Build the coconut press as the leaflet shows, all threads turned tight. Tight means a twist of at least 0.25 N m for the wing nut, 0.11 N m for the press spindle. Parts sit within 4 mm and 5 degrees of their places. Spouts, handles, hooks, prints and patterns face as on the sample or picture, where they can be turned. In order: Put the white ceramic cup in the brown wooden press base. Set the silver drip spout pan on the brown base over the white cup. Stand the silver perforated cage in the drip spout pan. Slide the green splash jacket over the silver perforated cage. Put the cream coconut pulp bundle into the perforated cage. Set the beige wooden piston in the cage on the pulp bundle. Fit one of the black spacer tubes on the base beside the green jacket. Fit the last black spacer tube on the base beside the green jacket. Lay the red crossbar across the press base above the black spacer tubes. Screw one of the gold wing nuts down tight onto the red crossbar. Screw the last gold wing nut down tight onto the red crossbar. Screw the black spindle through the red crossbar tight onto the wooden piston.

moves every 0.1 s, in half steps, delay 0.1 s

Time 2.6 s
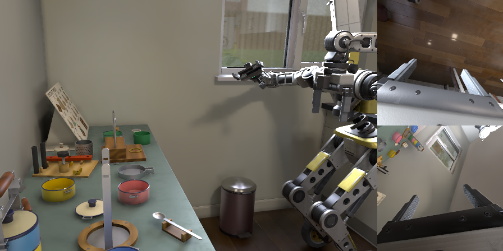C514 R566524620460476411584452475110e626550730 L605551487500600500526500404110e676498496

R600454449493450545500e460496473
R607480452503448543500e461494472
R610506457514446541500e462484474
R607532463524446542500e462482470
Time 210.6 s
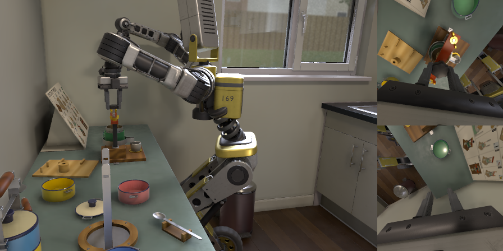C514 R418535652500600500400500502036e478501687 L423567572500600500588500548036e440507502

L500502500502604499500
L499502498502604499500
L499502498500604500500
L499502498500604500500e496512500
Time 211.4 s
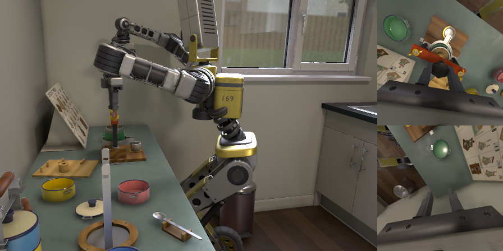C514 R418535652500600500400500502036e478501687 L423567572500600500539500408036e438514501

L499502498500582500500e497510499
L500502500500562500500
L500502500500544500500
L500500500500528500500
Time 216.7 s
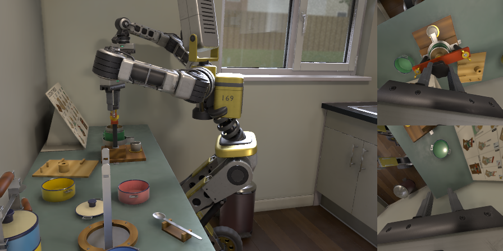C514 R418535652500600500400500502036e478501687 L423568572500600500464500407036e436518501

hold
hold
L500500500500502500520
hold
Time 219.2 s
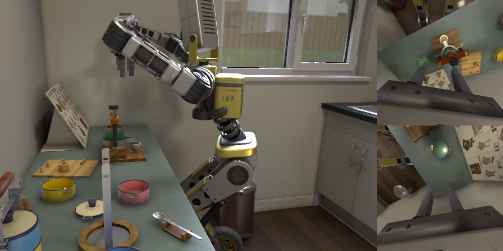C514 R418535652500600500400500502036e478501687 L435535585500600500462500408056e442497515

hold
hold
hold
hold
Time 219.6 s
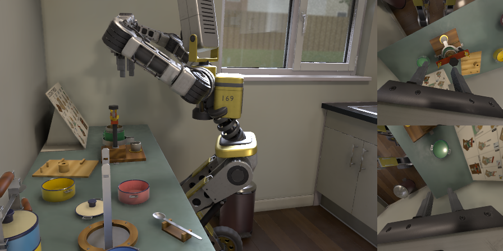C514 R418535652500600500400500502036e478501687 L435535585500600500462500408056e442497515

done
